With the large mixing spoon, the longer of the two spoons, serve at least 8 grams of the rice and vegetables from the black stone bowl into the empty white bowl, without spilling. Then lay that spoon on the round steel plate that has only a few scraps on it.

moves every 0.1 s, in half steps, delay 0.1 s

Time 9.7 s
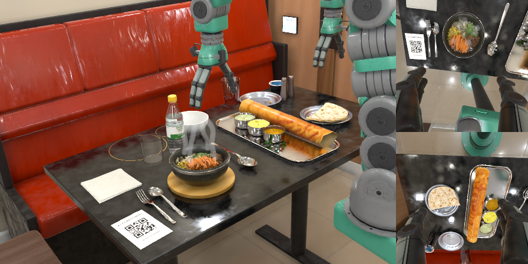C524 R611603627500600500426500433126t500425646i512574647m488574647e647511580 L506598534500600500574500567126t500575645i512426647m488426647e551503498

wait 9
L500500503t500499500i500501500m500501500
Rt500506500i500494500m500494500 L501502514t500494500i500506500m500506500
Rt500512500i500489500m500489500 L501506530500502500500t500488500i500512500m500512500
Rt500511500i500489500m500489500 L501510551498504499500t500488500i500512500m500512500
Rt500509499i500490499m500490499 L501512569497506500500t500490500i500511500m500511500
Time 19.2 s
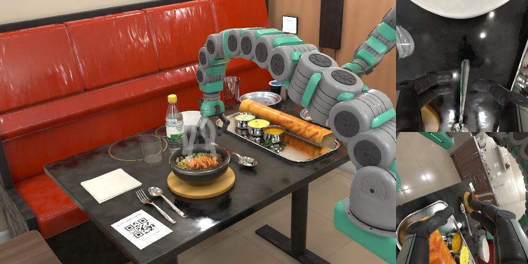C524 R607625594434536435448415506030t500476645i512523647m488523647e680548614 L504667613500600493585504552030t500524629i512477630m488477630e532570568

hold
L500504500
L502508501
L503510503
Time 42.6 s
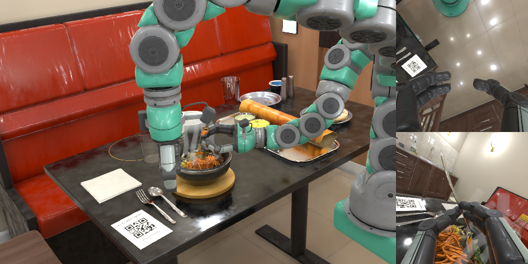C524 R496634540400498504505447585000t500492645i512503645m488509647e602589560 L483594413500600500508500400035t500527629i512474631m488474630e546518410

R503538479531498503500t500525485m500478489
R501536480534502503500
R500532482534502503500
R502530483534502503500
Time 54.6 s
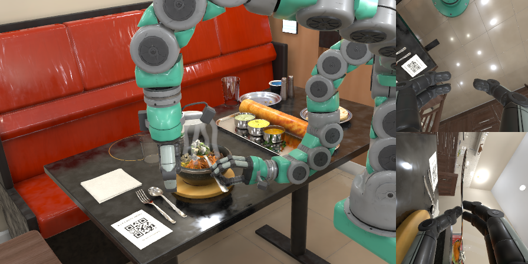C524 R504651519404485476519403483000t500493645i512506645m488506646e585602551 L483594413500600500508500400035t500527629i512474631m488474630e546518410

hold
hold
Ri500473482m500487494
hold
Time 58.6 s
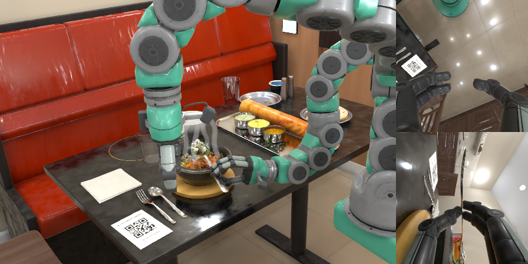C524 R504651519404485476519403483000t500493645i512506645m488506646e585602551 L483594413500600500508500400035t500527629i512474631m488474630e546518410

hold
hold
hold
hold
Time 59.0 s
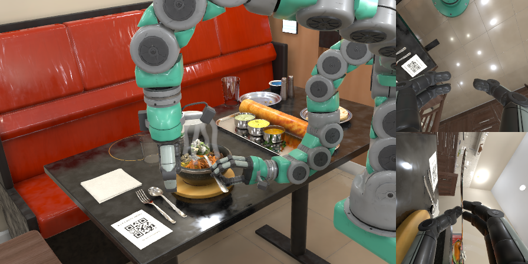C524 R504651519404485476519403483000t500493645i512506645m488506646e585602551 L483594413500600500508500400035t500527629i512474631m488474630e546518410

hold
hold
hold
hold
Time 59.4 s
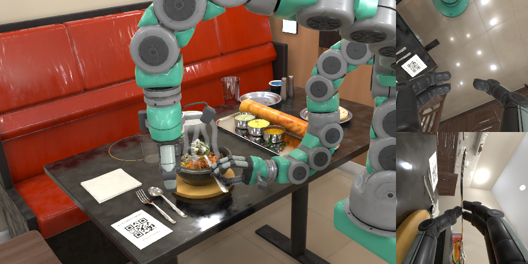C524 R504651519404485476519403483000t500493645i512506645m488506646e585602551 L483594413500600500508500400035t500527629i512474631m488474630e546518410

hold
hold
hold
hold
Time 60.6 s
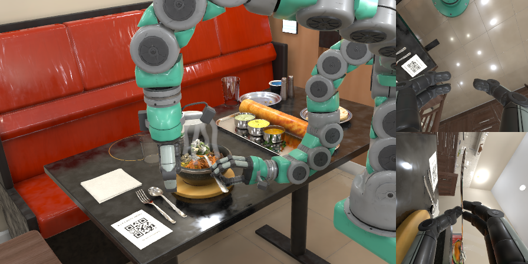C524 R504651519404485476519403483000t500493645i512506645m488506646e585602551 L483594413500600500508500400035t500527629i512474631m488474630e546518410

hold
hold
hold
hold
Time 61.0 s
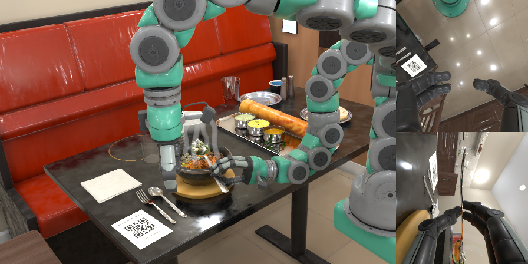C524 R504651519404485476519403483000t500493645i512506645m488506646e585602551 L483594413500600500508500400035t500527629i512474631m488474630e546518410

hold
hold
hold
hold
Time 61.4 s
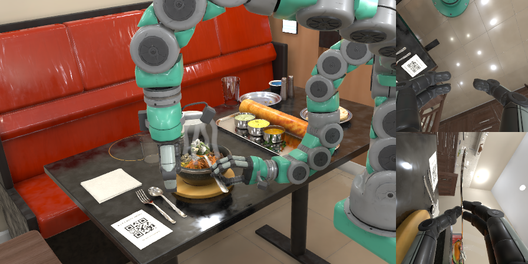C524 R504651519404485476519403483000t500493645i512506645m488506646e585602551 L483594413500600500508500400035t500527629i512474631m488474630e546518410

hold
hold
hold
hold
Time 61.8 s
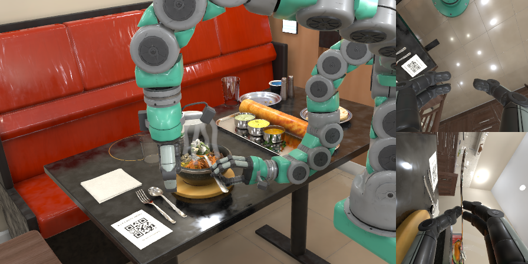C524 R504651519404485476519403483000t500493645i512506645m488506646e585602551 L483594413500600500508500400035t500527629i512474631m488474630e546518410

hold
hold
hold
hold
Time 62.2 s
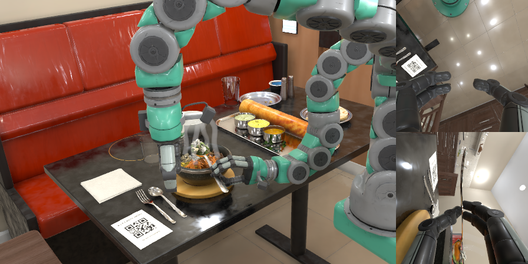C524 R504651519404485476519403483000t500493645i512506645m488506646e585602551 L483594413500600500508500400035t500527629i512474631m488474630e546518410

hold
hold
hold
Rm500489495
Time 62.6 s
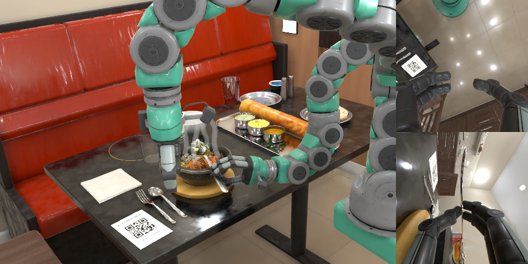C524 R504651519404485476519403483000t500493645i512506645m488506646e585602551 L483594413500600500508500400035t500527629i512474631m488474630e546518410

hold
hold
hold
hold
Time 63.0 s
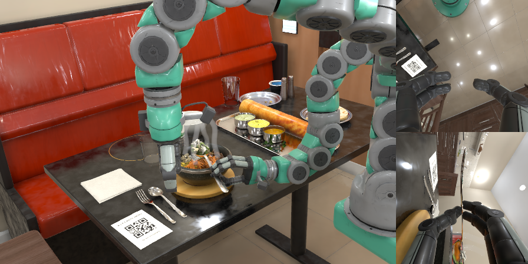C524 R504651519404485476519403483000t500493645i512506645m488506646e585602551 L483594413500600500508500400035t500527629i512474631m488474630e546518410

hold
hold
hold
hold
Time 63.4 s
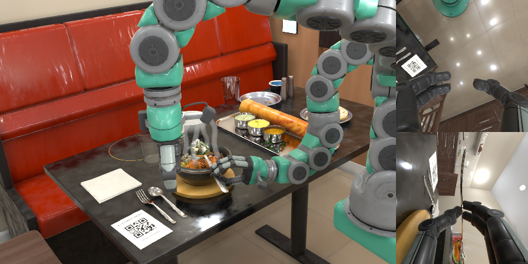C524 R504651519404485476519403483000t500493645i512506645m488506646e585602551 L483594413500600500508500400035t500527629i512474631m488474630e546518410

hold
hold
hold
hold
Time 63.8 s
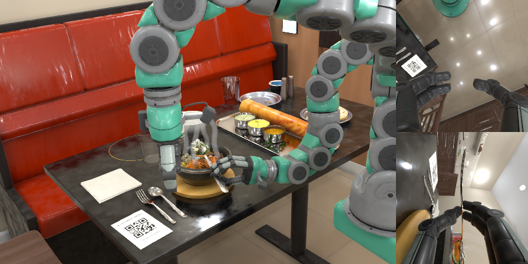C524 R504651519404485476519403483000t500493645i512506645m488506646e585602551 L483594413500600500508500400035t500527629i512474631m488474630e546518410

hold
hold
hold
hold
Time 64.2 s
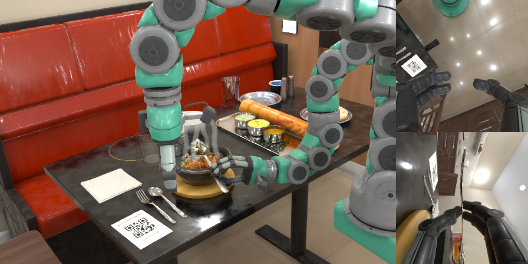C524 R504651519404485476519403483000t500493645i512506645m488506646e585602551 L483594413500600500508500400035t500527629i512474631m488474630e546518410

hold
hold
hold
hold
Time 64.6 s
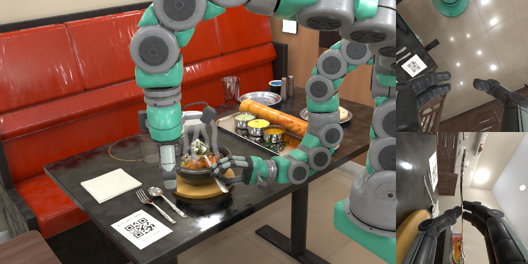C524 R504651519404485476519403483000t500493645i512506645m488506646e585602551 L483594413500600500508500400035t500527629i512474631m488474630e546518410

hold
hold
hold
hold
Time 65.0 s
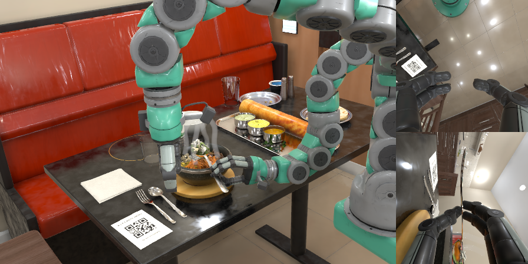C524 R504651519404485476519403483000t500493645i512506645m488506646e585602551 L483594413500600500508500400035t500527629i512474631m488474630e546518410

hold
hold
Rm500490496
hold
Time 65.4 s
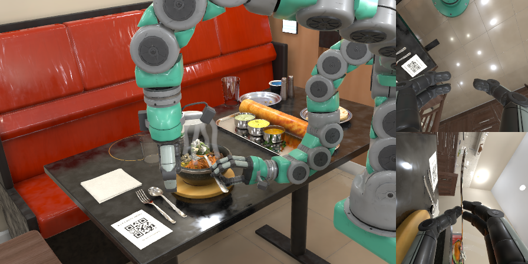C524 R504651519404485476519403483000t500493645i512506645m488506646e585602551 L483594413500600500508500400035t500527629i512474631m488474630e546518410

hold
hold
hold
hold
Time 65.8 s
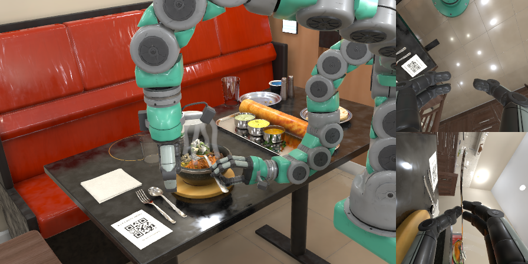C524 R504651519404485476519403483000t500493645i512506645m488506647e585602551 L483594413500600500508500400035t500527629i512474631m488474630e546518410

hold
hold
hold
hold
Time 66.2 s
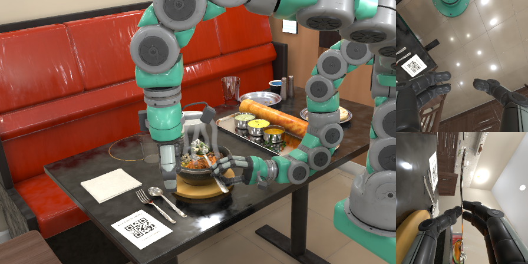C524 R504651519404485476519403483000t500493645i512506645m488506647e585602551 L483594413500600500508500400035t500527629i512474631m488474630e546518410

hold
hold
hold
hold
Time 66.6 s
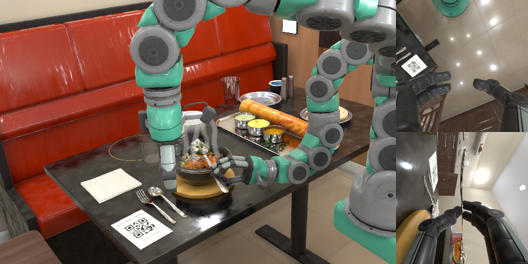C524 R504651519404485476519403483000t500493645i512506645m488506647e585602551 L483594413500600500508500400035t500527629i512474631m488474630e546518410

hold
hold
hold
hold
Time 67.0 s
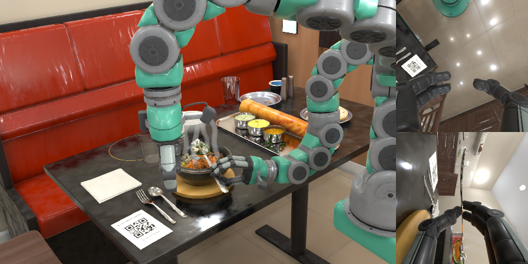C524 R504651519404485476519403483000t500493645i512506645m488506647e585602551 L483594413500600500508500400035t500527629i512474631m488474630e546518410

hold
hold
hold
hold
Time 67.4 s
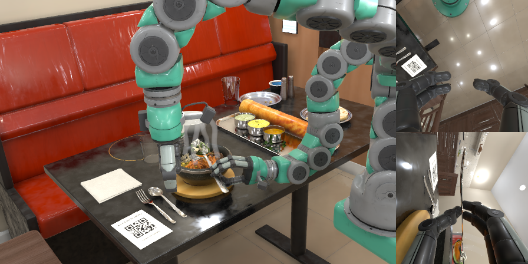C524 R504651519404485476519403483000t500493645i512506645m488506647e585602551 L483594413500600500508500400035t500527629i512474631m488474630e546518410

hold
hold
hold
hold
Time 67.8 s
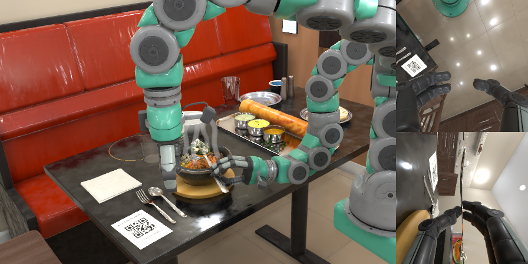C524 R504651519404485476519403483000t500493645i512506645m488506647e585602551 L483594413500600500508500400035t500527629i512474631m488474630e546518410

hold
hold
hold
hold
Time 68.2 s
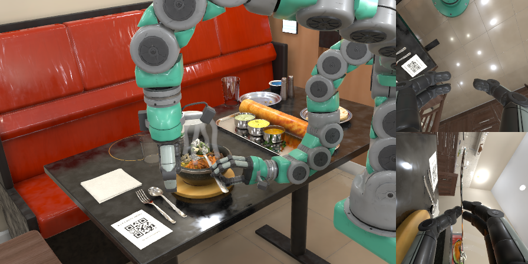C524 R504651519404485476519403483000t500493645i512506645m488506647e585602551 L483594413500600500508500400035t500527629i512474631m488474630e546518410

hold
hold
hold
hold
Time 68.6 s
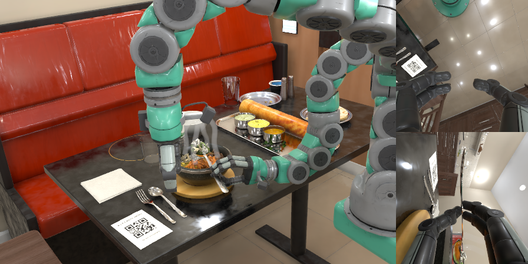C524 R504651519404485476519403483000t500493645i512506645m488506647e585602551 L483594413500600500508500400035t500527629i512474631m488474630e546518410

hold
hold
hold
hold
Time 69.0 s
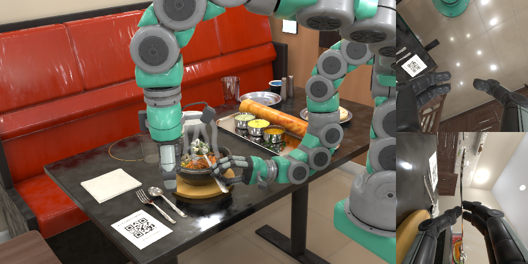C524 R504651519404485476519403483000t500493645i512506645m488506647e585602551 L483594413500600500508500400035t500527629i512474631m488474630e546518410

hold
hold
hold
hold
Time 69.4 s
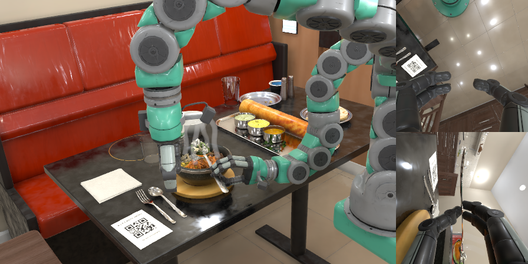C524 R504651519404485476519403483000t500493645i512506645m488506647e585602551 L483594413500600500508500400035t500527629i512474631m488474630e546518410

hold
hold
hold
hold
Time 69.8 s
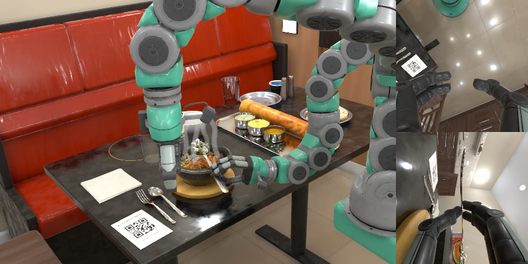C524 R504651519404485476519403483000t500493645i512506645m488506647e585602551 L483594413500600500508500400035t500527629i512474631m488474630e546518410

hold
hold
hold
hold
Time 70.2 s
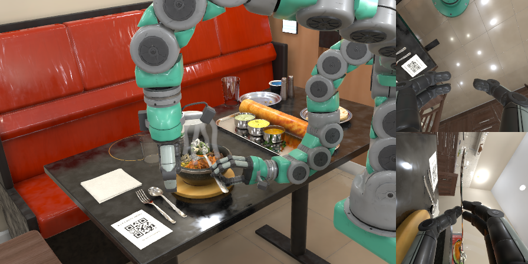C524 R504651519404485476519403483000t500493645i512506645m488506647e585602551 L483594413500600500508500400035t500527629i512474631m488474630e546518410

hold
hold
hold
hold
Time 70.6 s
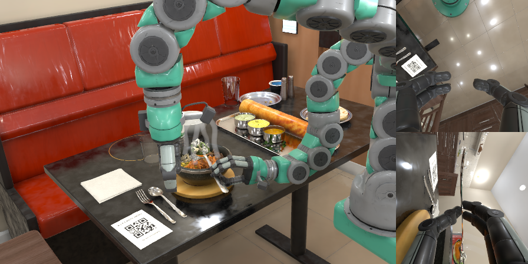C524 R504651519404485476519403483000t500493645i512506645m488506647e585602551 L483594413500600500508500400035t500527629i512474631m488474630e546518410

hold
hold
hold
hold
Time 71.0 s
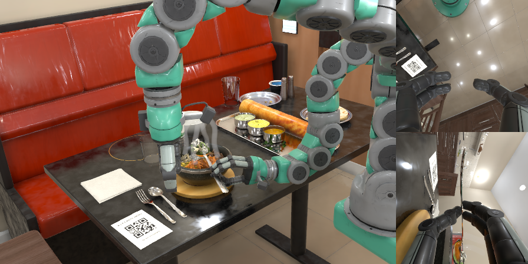C524 R504651519404485476519403483000t500493645i512506645m488506647e585602551 L483594413500600500508500400035t500527629i512474631m488474630e546518410

hold
hold
hold
hold
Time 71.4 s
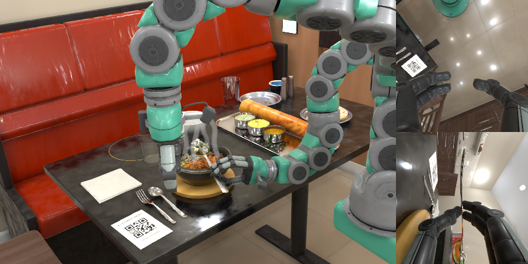C524 R504651519404485476519403483000t500493645i512506645m488506647e585602551 L483594413500600500508500400035t500527629i512474631m488474630e546518410

hold
hold
hold
hold
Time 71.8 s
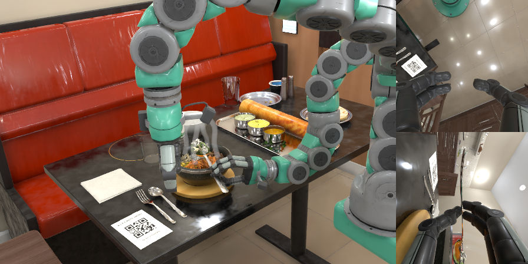C524 R504651519404485476519403483000t500493645i512506645m488507647e585602551 L483594413500600500508500400035t500527629i512474631m488474630e546518410

hold
hold
hold
hold
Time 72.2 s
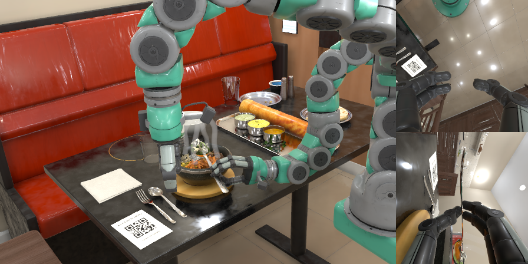C524 R504651519404485476519403483000t500493645i512506645m488507647e585602551 L483594413500600500508500400035t500527629i512474631m488474630e546518410

hold
hold
hold
hold
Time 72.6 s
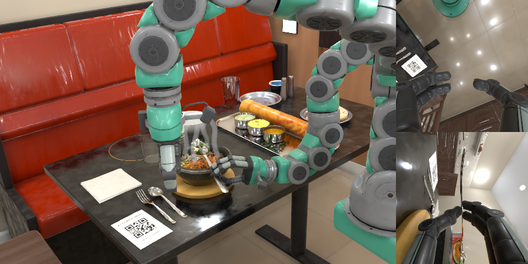C524 R504651519404485476519403483000t500493645i512506645m488507647e585602551 L483594413500600500508500400035t500527629i512474631m488474630e546518410

hold
hold
hold
hold
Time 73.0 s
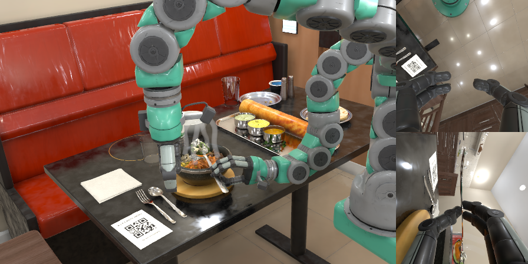C524 R504651519404485476519403483000t500493645i512506645m488507647e585602551 L483594413500600500508500400035t500527629i512474631m488474630e546518410

hold
hold
hold
hold
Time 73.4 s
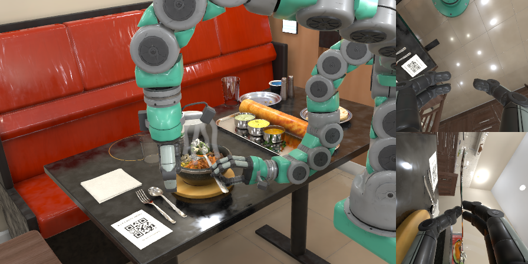C524 R504651519404485476519403483000t500493645i512506645m488507647e585602551 L483594413500600500508500400035t500527629i512474631m488474630e546518410

hold
hold
hold
hold
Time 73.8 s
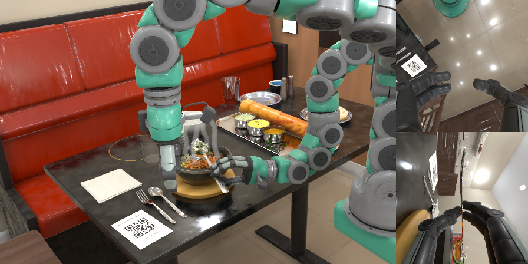C524 R504651519404485476519403483000t500493645i512506645m488507647e585602551 L483594413500600500508500400035t500527629i512474631m488474630e546518410

hold
hold
hold
hold
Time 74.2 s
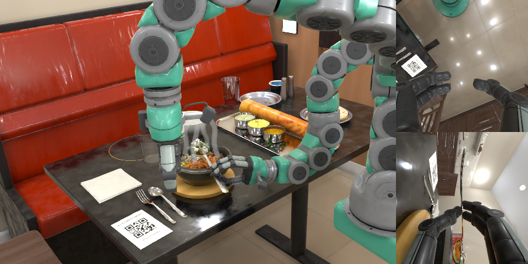C524 R504651519404485476519403483000t500493645i512506645m488507647e585602551 L483594413500600500508500400035t500527629i512474631m488474630e546518410

hold
hold
hold
hold
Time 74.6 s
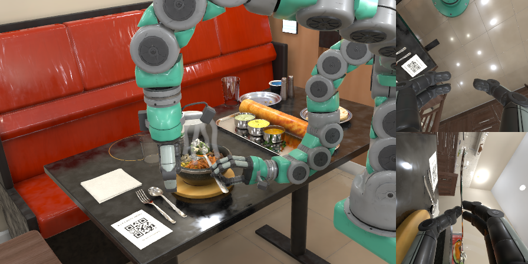C524 R504651519404485476519403483000t500493645i512506645m488507647e585602551 L483594413500600500508500400035t500527629i512474631m488474630e546518410

R505502491500498500500
R512502484498496499500
R517502478
R517502475498498499500
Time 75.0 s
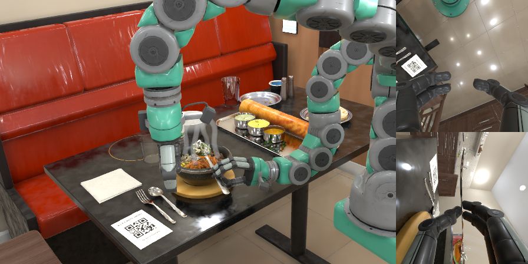C524 R505651518404485475519403484000t500493645i512506645m488507647e585602550 L483594413500600500508500400035t500527629i512474631m488474630e546518410

R512502471
R511500469
R509498468e502500483
R509496468
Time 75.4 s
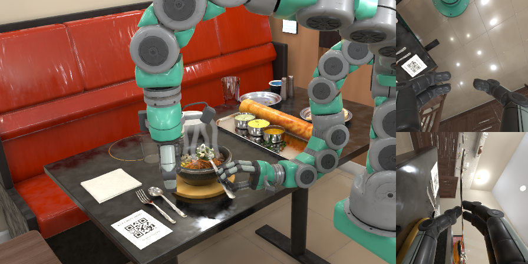C524 R509651511404486475518403485000t500493645i512506645m488507647e585602545 L483594413500600500508500400035t500527629i512474631m488474630e546518410

R510496467500498500500
R513494464
R517492462503494497500e508490491
R526490461502490494500e515486507
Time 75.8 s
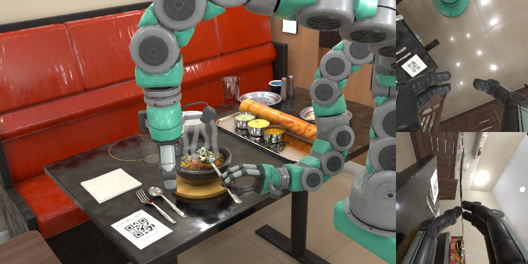C524 R512650503405486474518403486000t500493645i512506645m488507647e586600541 L483594413500600500508500400035t500527629i512474631m488474630e546518410

R534488464502488494500e516478512
R544484467504482493500
R559472490505476491500
R572462518507472492500
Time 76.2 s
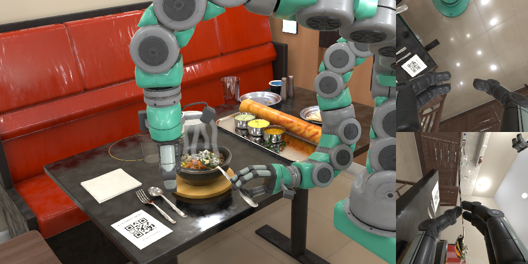C524 R520647496407492463514402485000t500493645i512505644m488507647e591592545 L483594413500600500508500400035t500527629i512474631m488474630e546518410

R582460537507470492500
R581460550505470491500
R571462562505474494500e553432567
R560470568504482495500e550448565
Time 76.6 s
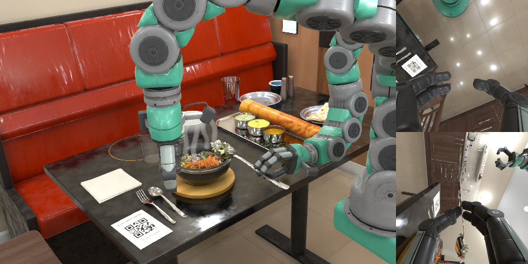C524 R538639504417500445511402484000t500493645i512505644m488507647e601576559 L483594413500600500508500400035t500527629i512474631m488474630e546518410

R547476578503490497500
R534482583
R529486583
R526488583
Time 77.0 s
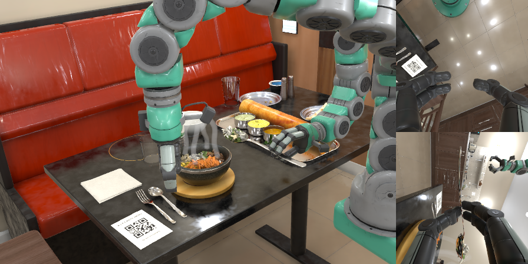C524 R547634518420503440510402483000t500493645i512505644m488507647e609570568 L483594413500600500508500400035t500527629i512474631m488474630e546518410

R509490584499506502500t500521489i500473481m500488495
R490492584499512502500
R477494581502516501500
R469494582502518501500
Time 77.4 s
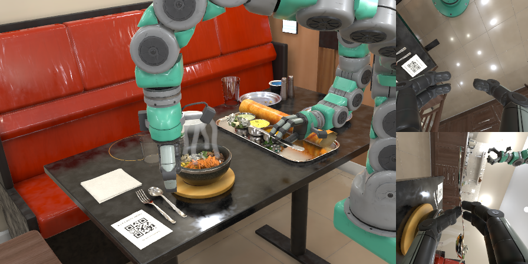C524 R549632537418502443509402484000t500492645i512505644m488507647e615569579 L483594413500600500508500400035t500527629i512474631m488474630e546518410

R466494582500518500500e520502541
R465498583500518500500
R460502582500518500500
R453500581502516501500
